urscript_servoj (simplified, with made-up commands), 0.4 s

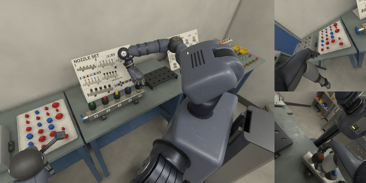R joints 104 43 -108 90 129 -105 -127, 445 -240 126, 0 0 -100, -99 11 0, 36, tips 15 20 125, 24 72 125, 6 72 125, -10 40 66, -21 39 59. L joints 23 65 4 121 63 -93 26, 470 389 168, 0 0 -100, -100 0 0, 96, tips 15 12 123, 21 -106 124, 4 -106 125, -13 -107 122, -28 -104 102. Torso joints 646. Base. Camera 56 360 761, 39 -60 -70, -83 -56 1
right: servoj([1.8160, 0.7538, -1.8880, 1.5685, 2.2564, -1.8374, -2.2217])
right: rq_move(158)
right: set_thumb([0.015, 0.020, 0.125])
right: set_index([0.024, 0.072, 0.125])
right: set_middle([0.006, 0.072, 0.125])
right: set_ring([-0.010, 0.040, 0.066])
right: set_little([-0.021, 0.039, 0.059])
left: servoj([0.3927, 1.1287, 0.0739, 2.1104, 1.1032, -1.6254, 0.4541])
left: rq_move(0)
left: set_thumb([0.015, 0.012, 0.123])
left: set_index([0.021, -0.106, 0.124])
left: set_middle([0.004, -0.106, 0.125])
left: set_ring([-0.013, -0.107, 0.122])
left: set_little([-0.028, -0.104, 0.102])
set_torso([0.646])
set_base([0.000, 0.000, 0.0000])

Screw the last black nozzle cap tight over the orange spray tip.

right: servoj([1.8396, 0.8738, -1.9131, 1.6024, 2.3570, -1.6354, -1.8839])
right: rq_move(204)
right: set_thumb([0.017, 0.041, 0.120])
right: set_index([0.023, 0.062, 0.123])
right: set_middle([0.006, 0.061, 0.122])
right: set_ring([-0.010, 0.040, 0.061])
right: set_little([-0.020, 0.039, 0.055])
left: servoj([0.3977, 1.1294, 0.0715, 2.1110, 1.1046, -1.6280, 0.4556])
set_torso([0.645])
set_base([0.000, 0.000, -0.0002])
